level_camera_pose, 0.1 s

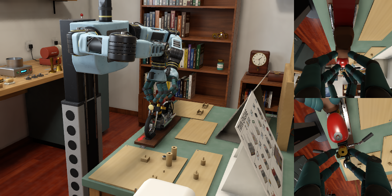R 41 388 1252, -9 99 -10, 78 1 -62, 31, tips 19 -24 131, 19 23 131, -19 16 129, -19 -17 129. L 97 399 1365, -24 79 -57, 92 -1 -40, 22, tips 18 18 130, 19 -19 130, -19 -13 128, -19 13 128. Base. Camera 1370, 1 29 96, 100 -2 0
R510597563491599490578501438031t500500500i500500500m500500500r500500500 L524600591476579443592499460022t500500500i500500500m500500500r500500500 B500500500

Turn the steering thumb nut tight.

R513597562498599487600500491031m500506502r500494502 L524601591476579443592500460006t500496499i498506500
